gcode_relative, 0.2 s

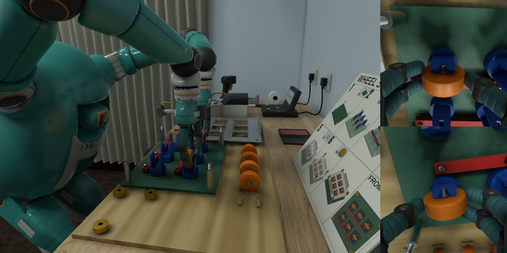R 478 -106 829, 0 0 -100, 7 100 0, 42, tips 0 -30 146, 12 32 147, -12 26 146. L 478 66 828, -6 0 -100, -2 -100 0, 43, tips 0 31 145, 12 -29 146, -12 -30 147. Base. Camera 614 -671 1083, -22 93 -29, 98 22 -4

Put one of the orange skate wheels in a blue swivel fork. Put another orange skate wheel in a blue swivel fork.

T1 G91 G1 X1.3 Y-0.4 Z2.8 A0.0 B0.0 C-0.5 S49.2
T1 M100 (thumb) 0.0 -3.0 0.1
T1 M100 (index) 0.0 3.4 0.3
T1 M100 (middle) 0.0 3.6 0.0
T2 G91 G1 X0.0 Y0.0 Z2.1 A0.0 B0.0 C0.0 S50.1
T2 M100 (thumb) 0.0 3.5 0.1
T2 M100 (index) 0.0 -3.3 0.0
T2 M100 (middle) 0.0 -3.4 0.0
